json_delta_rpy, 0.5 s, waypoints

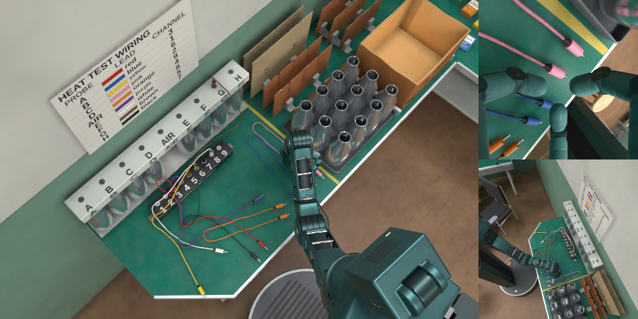R 365 -339 46, -49 -13 -86, -87 -1 50, 26, tips 0 -21 136, 18 11 137, -18 11 136. Base. Camera 190 252 1505, 24 -30 -92, -77 -64 1

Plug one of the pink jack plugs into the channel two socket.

{"arm": {"position": {"x": -8.5, "y": -3.1, "z": -4.3}, "rotation": {"roll": -0.9, "pitch": 3.1, "yaw": -0.8}, "grip": 0.16, "thumb": {"thumb_x": 0.0, "thumb_y": 5.0, "thumb_z": 5.0}, "index": {"index_x": 0.2, "index_y": 0.0, "index_z": 0.3}, "middle": {"middle_x": -0.2, "middle_y": 0.0, "middle_z": -0.1}}}
